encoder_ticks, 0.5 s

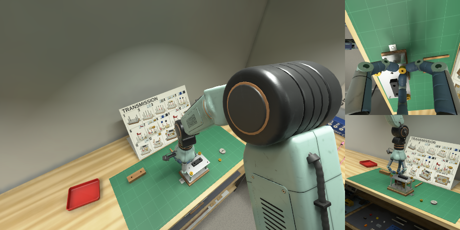R joints -14 25 113 -3 34 26, 420 108 87, 0 0 -100, 98 -17 0, 18, tips 0 -17 132, 15 8 133, -15 9 133. Torso joints 269. Base. Camera 57 201 724, 75 -8 -66, -11 -99 0
1892,2333,3335,2010,2432,2348,18,0,-17,132,15,8,133,-15,9,133,269,0,0,2048

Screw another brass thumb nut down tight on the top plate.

1889,2332,3333,2002,2437,1577,18,0,-18,133,15,8,133,-15,9,133,269,0,0,2048
